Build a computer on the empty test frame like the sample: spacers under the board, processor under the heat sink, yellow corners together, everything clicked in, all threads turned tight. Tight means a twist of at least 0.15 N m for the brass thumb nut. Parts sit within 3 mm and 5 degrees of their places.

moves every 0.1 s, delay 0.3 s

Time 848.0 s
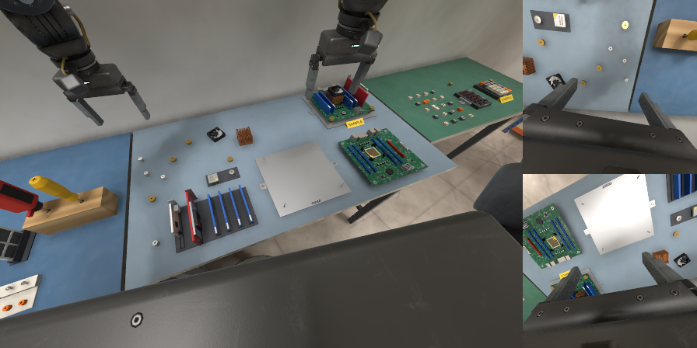C558 R546569353500600500402500480110e596491315 L409583345500600500402500480110e389501287

hold
R500499500 L500499500
R500495500e500496500 L500496500e500496500
R500490500e500490500 L500491500e500490500
R500486499e500485500 L500486500e500485500
R500482499e500482500 L500482499e500482500
R500478500e500479500 L500477499e500479500
R500474500e500476499 L500474500e501476499
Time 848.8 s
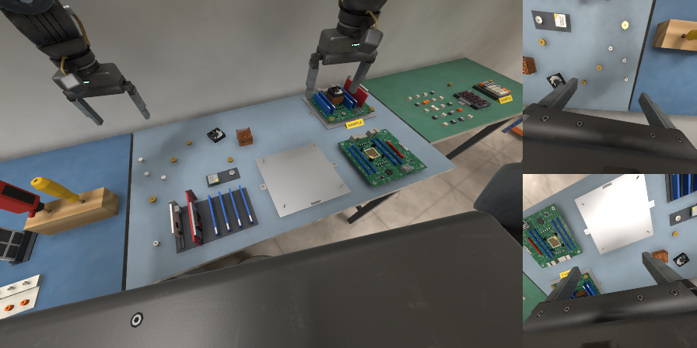C558 R546568353499600500402499480110e596491315 L409582345500600500402500479110e389501286

R500474500e500476499 L500474500e501476499
R500474500e500476499 L500475500e501477500
R500477500e500478500 L500477500e500478500
R500478500e500478500 L500478500e500478500
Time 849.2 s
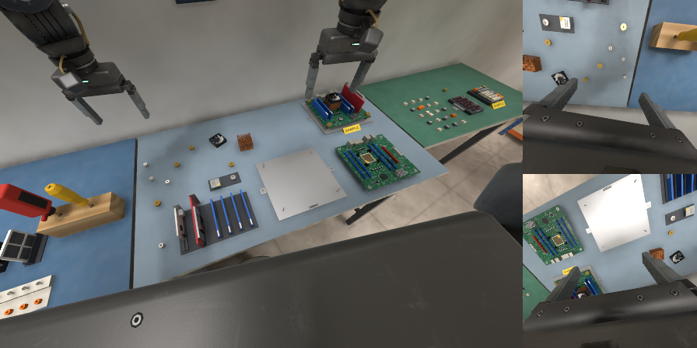C558 R546568353499600500402499480110e596490315 L409582345500600500402500479110e389500286

R500479500e500479500 L500478500e500478500
R500478500e500478500 L500477500e500478500
R500479500e500478500 L500478500e500478500
R500478499e500478500 L500478499e500478500
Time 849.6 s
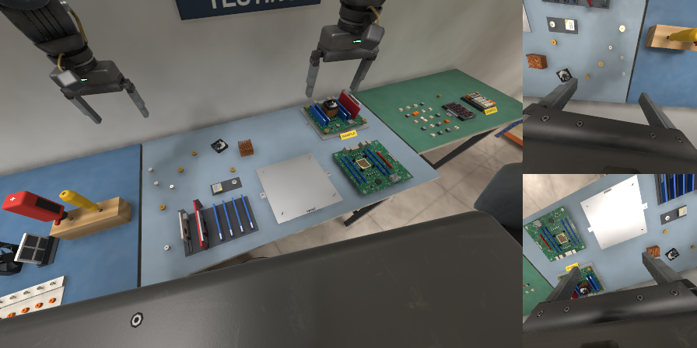C558 R546567353500600500402500480110e596489315 L409581345500600500402500480110e389499286

R500479499e500479500 L500479499e500479500
R500479500e500479500 L500480500e500480500
R500480500e500480500 L500480500e500480500
R500480500e500480500 L500480500e500480500
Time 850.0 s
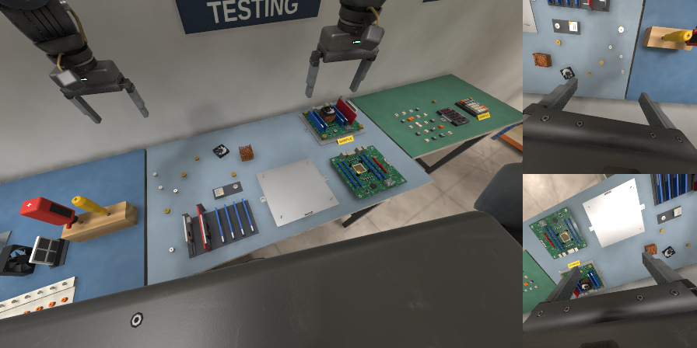C558 R546567353500600500402500480110e596490315 L409581345500600500402500480110e389500286

R500480500e500480500 L500480500e500480500
R500479500e500479500 L500479500e500480500
R500479500e500479500 L500479500e500479500
R500479500e500479500 L500479500e500479500
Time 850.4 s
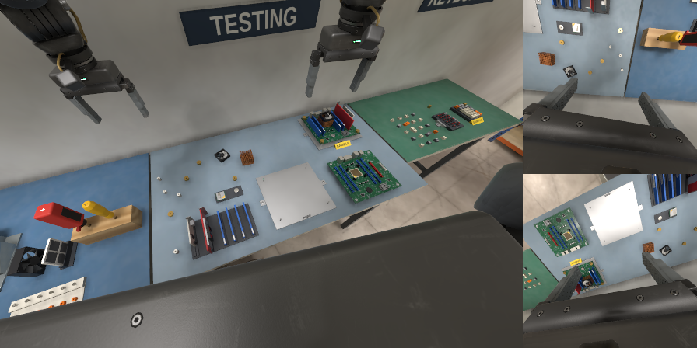C558 R546567353500600500402500480110e596490315 L409581345500600500402500479110e389500286

R500479500e500479500 L500479500e500479500
R500479500e501479500 L500479500e500479500
R500479499e501479500 L500479499e500479500
R500479499e501479500 L500479499e500479500
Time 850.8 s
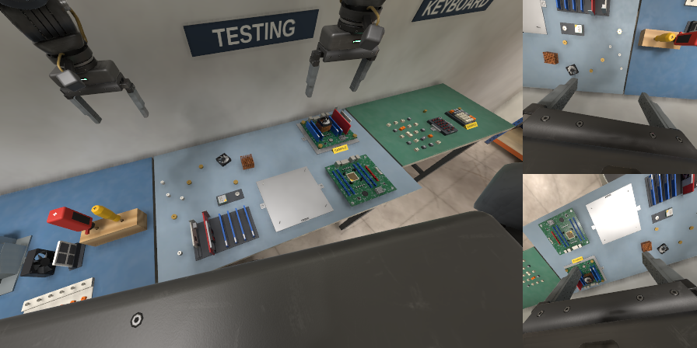C558 R546567353499600500402499480110e596490315 L409581345500600500402500480110e389500286

R500479500e500479500 L500479500e500479500
R500479500e500479500 L500479500e500479500
R500480500e500479500 L500480500e500479500
R500481500e501480501 L500481500e499480500
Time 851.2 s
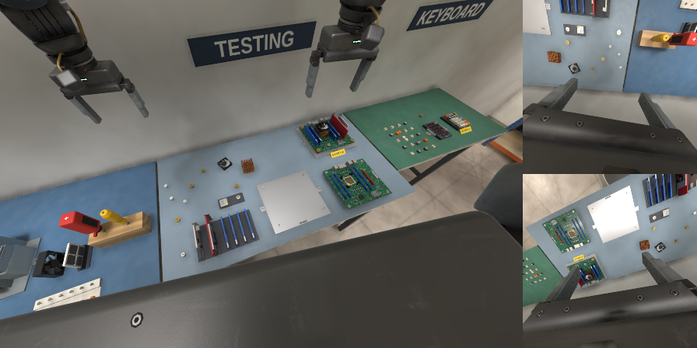C558 R546567353499600500402499480110e596490315 L409581345500600500402500480110e389500286

R500483500e501481502 L500483500e498481501
R500488500e501485502 L500488500e498485501
R500493500e501491501 L500493500e499491501
hold
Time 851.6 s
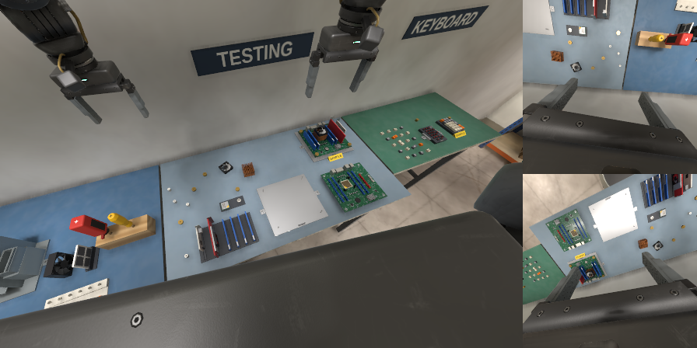C558 R546567353499600500402499480110e596490315 L409581345500600500402500480110e389500286

hold
hold
hold
R501504499500497500500 L501505497500503500460
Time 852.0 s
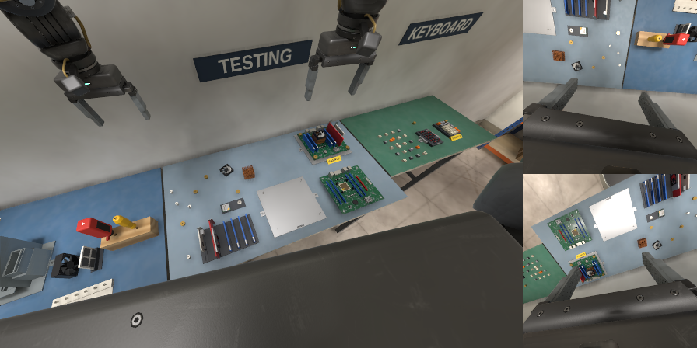C558 R546569353500600500402500480110e596491316 L409583345500600500402500479110e389501287

R503511498500494499500 L502513493500506500460
R505522498500489499500 L503525488500511500460
R506531498500484500500 L503534484500517500460
R508537496500478500500 L505540478500523500460
R511539495500473500500 L507542473500528500469e478524497
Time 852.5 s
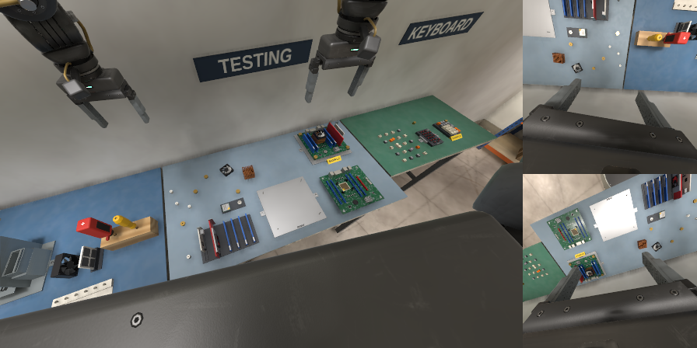C558 R547571353500600500403500476110e597492316 L409585344500600500401500483091e388502287

R513540494500468500500e512518507 L509543467500533500500
R514539493500465500500e515523508 L509543463500537500500
R515540493500463500500e517529510 L509543461500539500500e481529498
R515540493500462500500e516529509 L509543462500539499500e482533500
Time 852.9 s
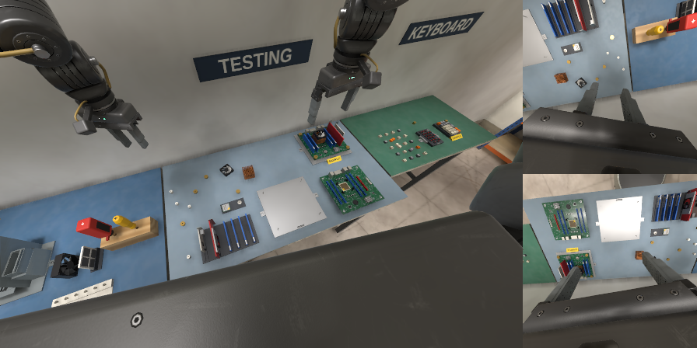C558 R550586351500600500414500448110e601499320 L411601335500600500401500514034e380510286

R515540494500462500500e516530508 L508543463500538500500
R514540494500462500500e516533507 L508544463500539500500
R514540494500463500500e513531506 L509544462499539500500e491539505
R514540494500465500500e512531505 L510543462499538500500e492544506
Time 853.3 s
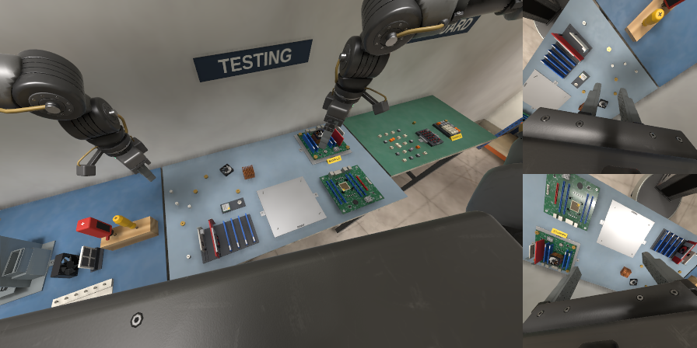C558 R557605348500600500457500409110e609513325 L415622318500600500427500569031e372524286

R511539494500470500500e511533505 L509543462500538500500e496541507
R509539495500476500500 L508544462500539500500e497545504
R507540497500481500500 L509544462500539500500e497552502
R505538498500487500500e505533505 L509543463500538500500e499551501
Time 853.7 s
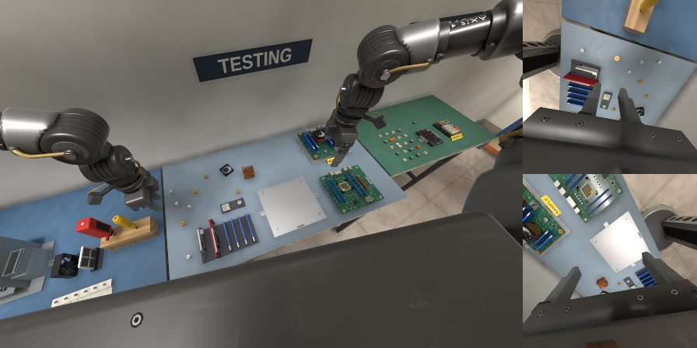C558 R563621346500600500507500400110e614526327 L419639303500600500474500597031e370540288

R502530499500492500500e504531504 L508544465500536500500e503548500
R502522499e502521502 L507544468500532500500e503547496
R501510500 L506542475500526500500e500550488
L504543479500521500500e499549483
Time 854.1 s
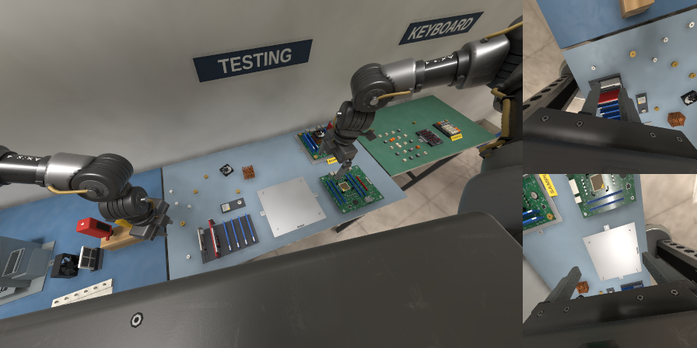C558 R565636345500600500530500405110e615536329 L422656289500600500522500598031e369556289

R499499499 L502543485500514500500
L501544491500509500500
L501543496
L501541499
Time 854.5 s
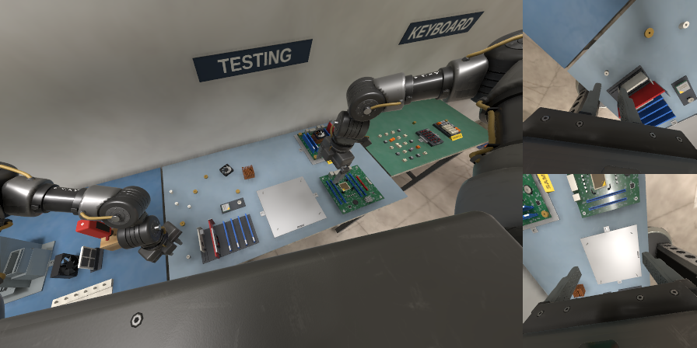C558 R565641345500600500533500406110e615541329 L425674278500600500558500582031e370576285

L501534500
R500500500 L500526500
L500515500
L500506500
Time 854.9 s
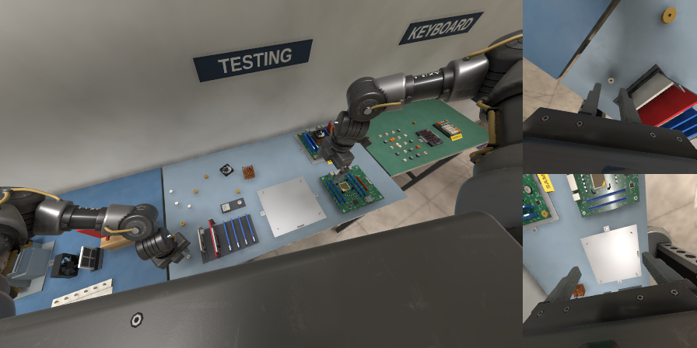C558 R565641345500600500533500405110e615541329 L425692275500600499564501577031e371590279

hold
hold
L501506501500501500500
L502512501e504506501
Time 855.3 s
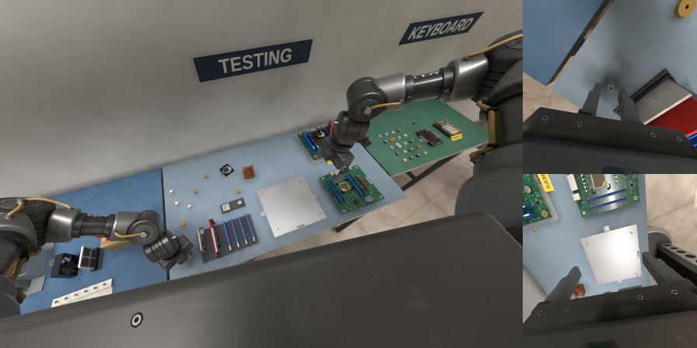C558 R565641345500600500533500405110e616541330 L426699276500600500564500577031e373595277

L502515500e505508500
L501513500501500499500e503506498
L500507500e501503498
Le500501499
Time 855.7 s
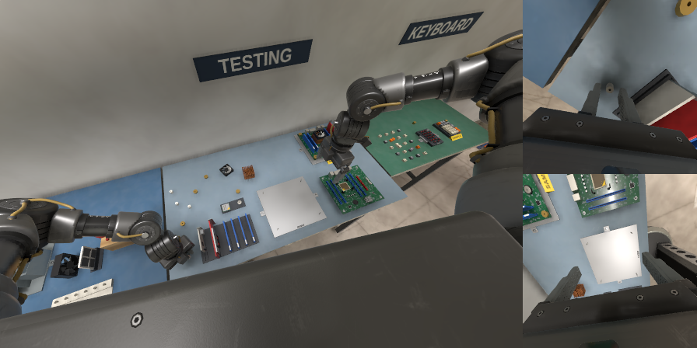C558 R565641345500600500533500405110e615541330 L426702276500600500565500576031e373596277

L500500500
L500500500500500500468
hold
hold
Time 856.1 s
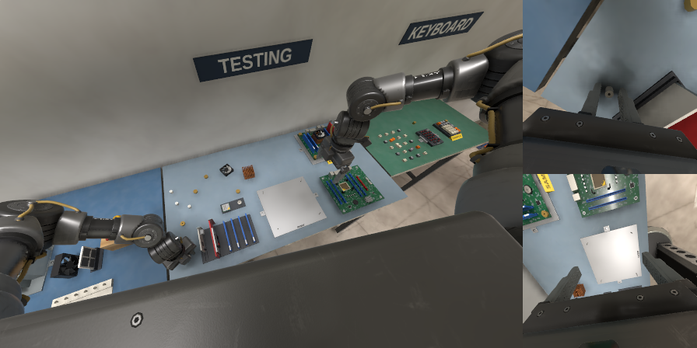C558 R565641345500600500533500405110e615541330 L426705276501600501565499576031e374597277

hold
hold
hold
hold
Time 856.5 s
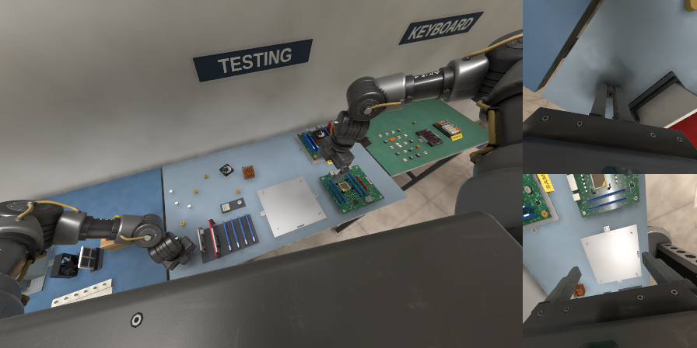C558 R565641345500600500533500405110e615541329 L426705276501600501565499576012e374597276

hold
L500495500
L501490500499500501500
L501481500
L500473500
L500467500
L500465500
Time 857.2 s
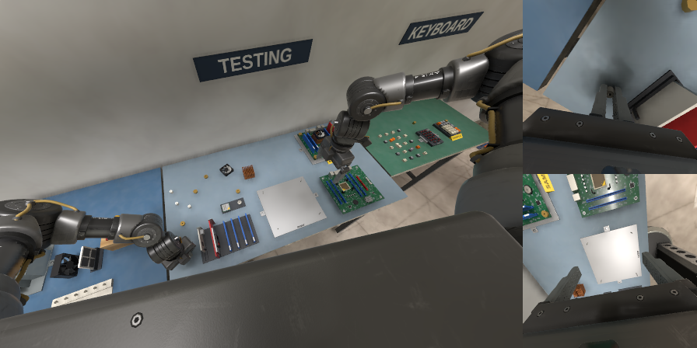C558 R565641345500600500533500405110e615541330 L426703276500600500565500576012e374596277

L500466500
L500470500
L500478500
L500486500
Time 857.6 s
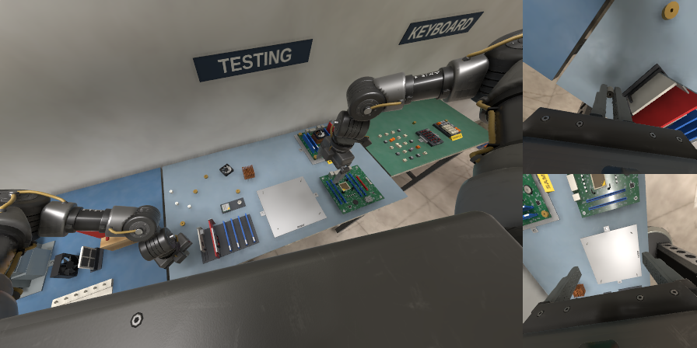C558 R565641345500600500533500405110e615541330 L426690276500600500565500576012e372589280

L500493500
hold
hold
hold
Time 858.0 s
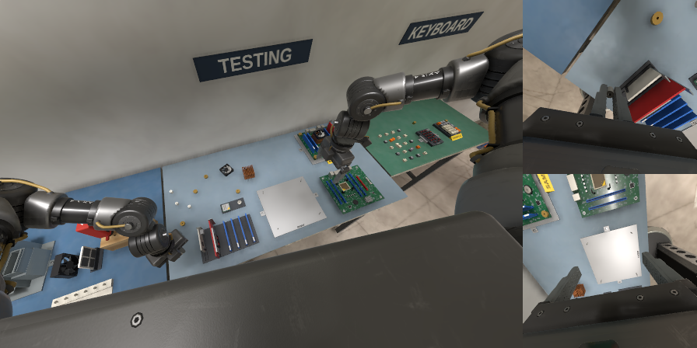C558 R565641345500600500533500405110e615541329 L426681276500600500565500576012e371583282

B500500497
B499500490
B497500478
R501500499 B495500466
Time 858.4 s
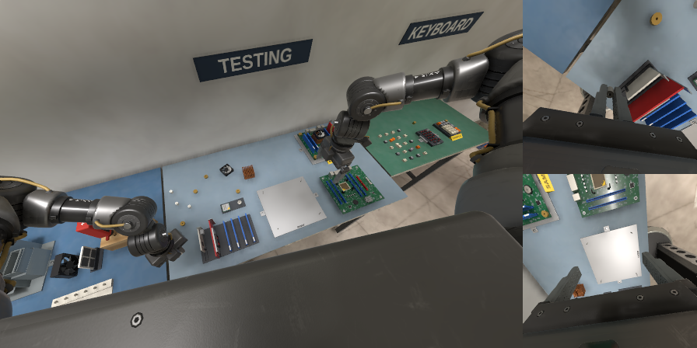C558 R565641345500600500533500405110e615541330 L426680276500600500565501576012e371583283

B493500454
R503500498 L502499500 B492500445
Le501498503 B490501436
B490501429
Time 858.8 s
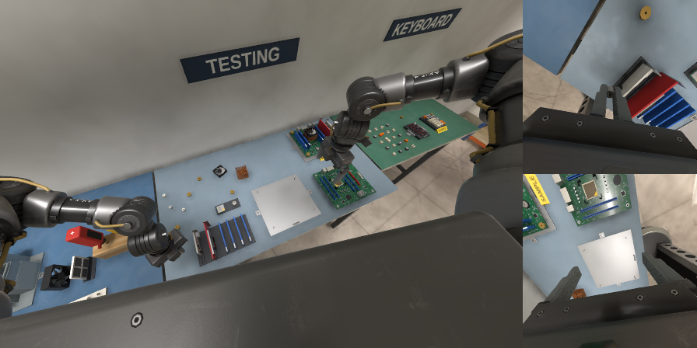C558 R566641344500600500533500405110e616541329 L427680276500600500565500576012e371583282

B489501424
B489501421
L500500500 B488501419
R501499499 B488501418
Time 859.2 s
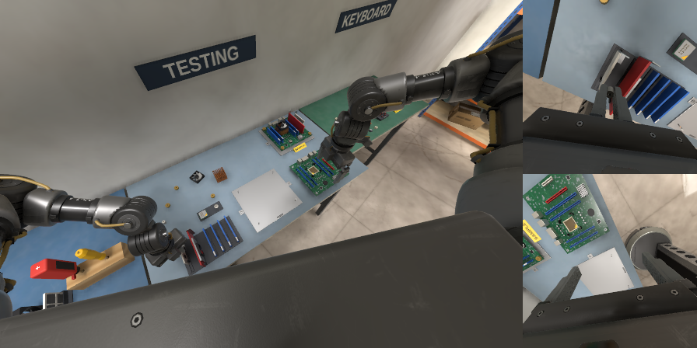C558 R566641344500600500533500405110e613541333 L426680276500600500565500576012e369582280

B488501420
B489501423
B489501429
R499500500 B490501436
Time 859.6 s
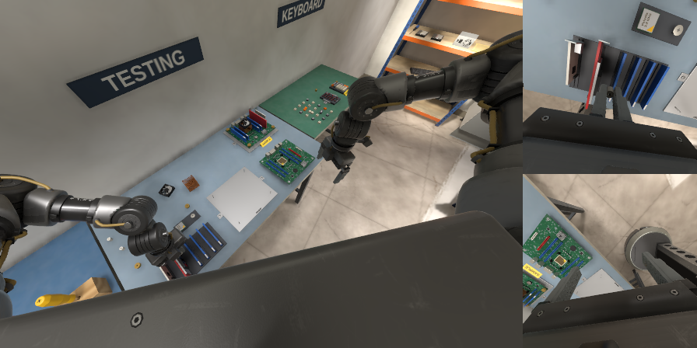C558 R566641344500600500533500405110e612541333 L426680276500600500565501576012e369582280

B492500443
R498500500 B494500453
B495500464
L499501500 B496500475
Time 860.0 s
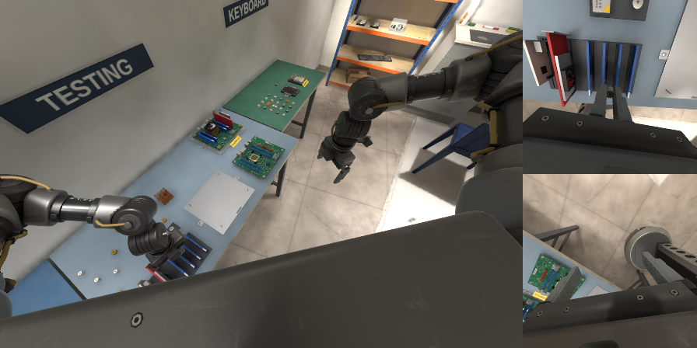C558 R566641344500600500533500405110e613541332 L426680276500600500565501576012e370582281

B498500487
R498499500 L499500499 B502500496
L499500499 B511500500
B522500500
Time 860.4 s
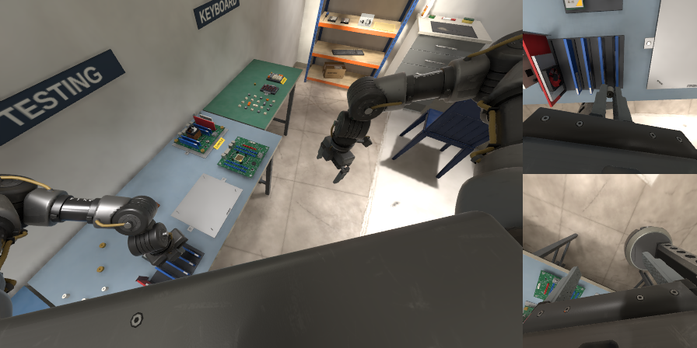C558 R566641344500600500533500405110e615541330 L426680276500600500565501576012e371582283

B534500499
B543500498
B552500498
R500501502 B559500498
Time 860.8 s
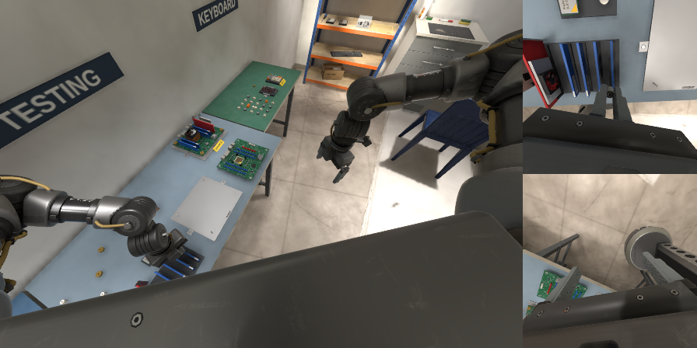C558 R565641345500600501533501405110e616541330 L426680277500600500565500576012e371583284

B565500498
B568500497
B571500497
B571500497
